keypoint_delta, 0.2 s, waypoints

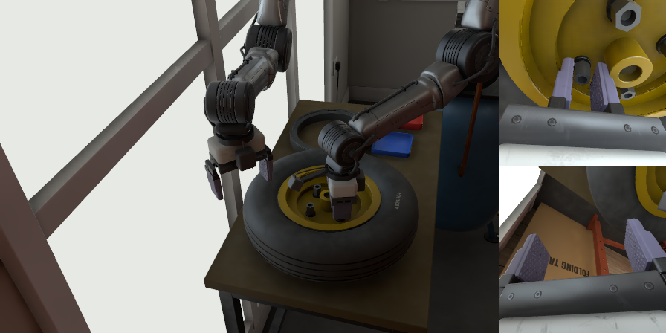R -72 572 742, 0 100 0, 90 0 43, 94. L 132 724 811, 0 100 0, 2 0 100, 24. Camera 837, -6 59 81, 100 10 0

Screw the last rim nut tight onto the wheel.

R500500500500500500500500500 L500500500498501477500501524
